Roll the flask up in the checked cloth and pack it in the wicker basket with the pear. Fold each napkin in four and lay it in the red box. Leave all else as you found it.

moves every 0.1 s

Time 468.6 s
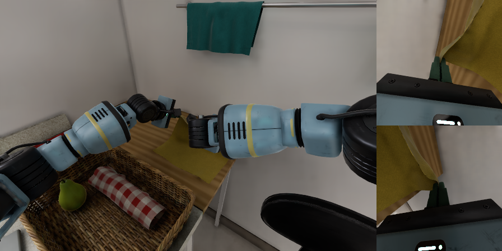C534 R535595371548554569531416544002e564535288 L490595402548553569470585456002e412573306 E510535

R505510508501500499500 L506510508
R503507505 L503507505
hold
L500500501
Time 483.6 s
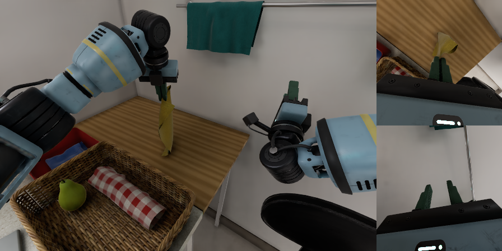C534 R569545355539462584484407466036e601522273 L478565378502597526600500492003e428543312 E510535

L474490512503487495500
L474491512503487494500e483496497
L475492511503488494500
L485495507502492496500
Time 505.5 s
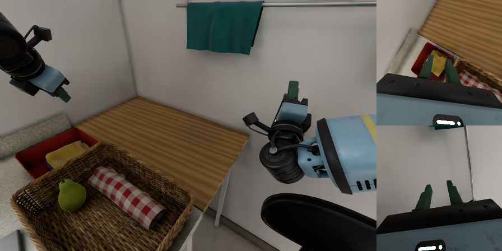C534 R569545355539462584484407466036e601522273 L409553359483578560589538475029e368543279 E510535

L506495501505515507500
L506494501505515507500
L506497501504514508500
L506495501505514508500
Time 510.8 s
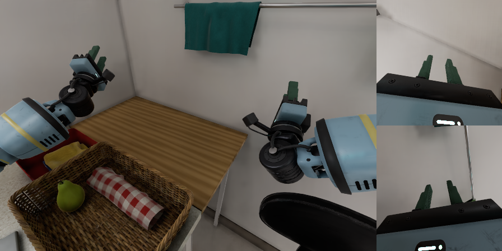C534 R569545355539462584484407466036e600522274 L423533407502460592510591539032e382570290 E510535

B500500459
B500500445
B500500437
B500500435
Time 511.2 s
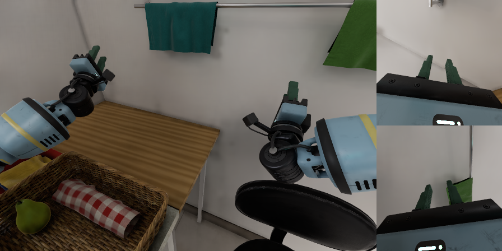C534 R569545355539462584484407466036e600522273 L423533407503460592510591539032e383570291 E510535

B500500437
B500500445
B500500456
B500500472
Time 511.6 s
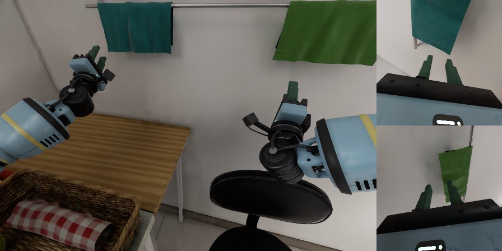C534 R569545356539462584484407466036e600522273 L423533407502460592510591539032e382570291 E510535

B500500489
hold
hold
hold
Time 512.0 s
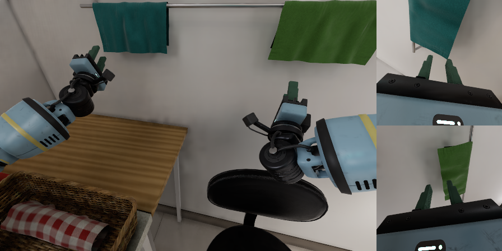C534 R569545355539462584484407466036e601522273 L423533407502460592510591539032e383570291 E510535

hold
L500500501501500500500
L500501502502500499500
L501502504505500499500
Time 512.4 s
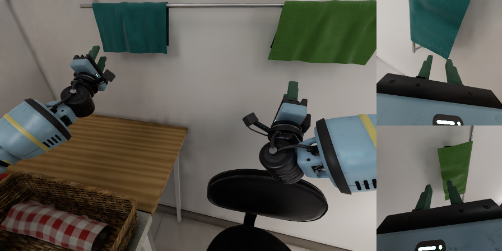C534 R569545356539462584484407466036e600522273 L423533407502458591511590542032e383571292 E510535

L501503505507500499500
L500503506507500498500
L500503506507499498500
L500504506508499498500
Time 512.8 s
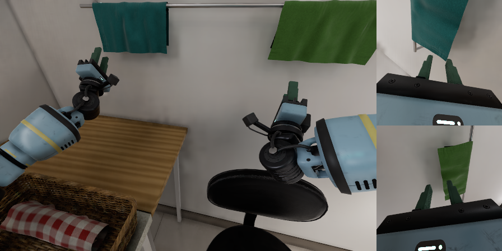C534 R569545355539462584484407466036e600522273 L423535410500448586513585551032e389576294 E510535

L501504507508500498500
L501504507507500498500
L501503506507500498500
L500504505508500498500
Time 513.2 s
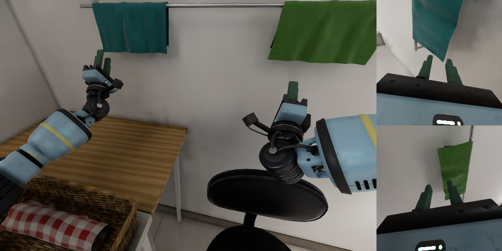C534 R569545355539462584484407466036e600522273 L423536413499439579516578561032e395578297 E510535

L501503505507500498500
L501502504505500499500
L501501502503500500500
hold
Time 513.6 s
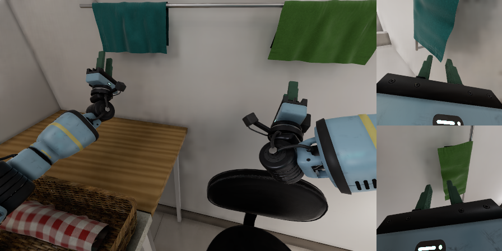C534 R569545355539462584484407466036e600522273 L424537414498434575517574566032e400577300 E510535

hold
L500499501
L500498503
L500495505
L500494507
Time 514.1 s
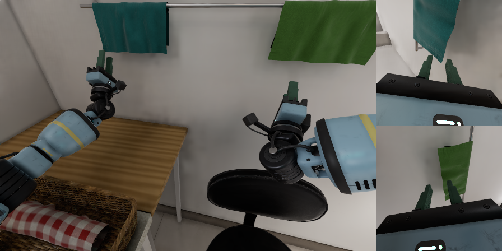C534 R569545355539462584484407466036e600522273 L424536415498434575517573566032e401576301 E510535

L500493508
L499493508
L500493508
L500493508
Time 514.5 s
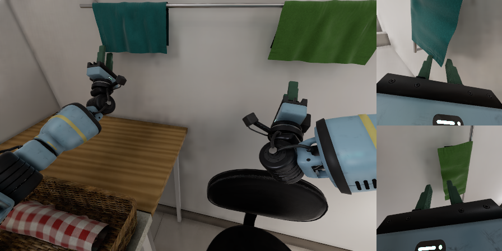C534 R569545355539462584484407466036e600522273 L424533419498434575517573566032e404573304 E510535

L500493508
L500493507500500499497
L500496506500500499497
L499497504
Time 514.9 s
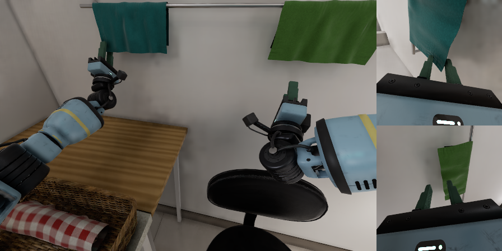C534 R569545355539462584484407466036e600522273 L424530422498434575517573566029e408570306 E510535

hold
hold
L500500500500500500490
L500500500500500500490
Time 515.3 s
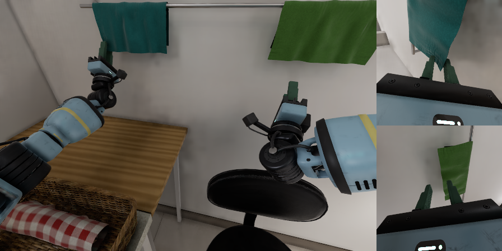C534 R569545355539462584484407466036e600522273 L423530423497434575517573566019e408569306 E510535

L500500500500500500481
hold
L500500500
hold
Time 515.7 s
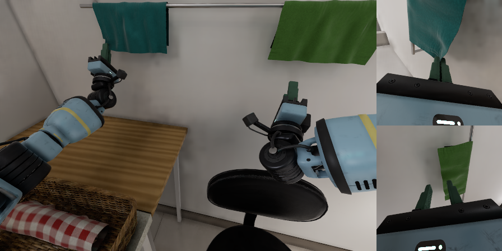C534 R569545355539462584484407466036e600522273 L423530423497434575517573566002e408569306 E510535

hold
hold
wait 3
R498500502 L500500499
R495499504501499499500e500505502 L499499497499500501500
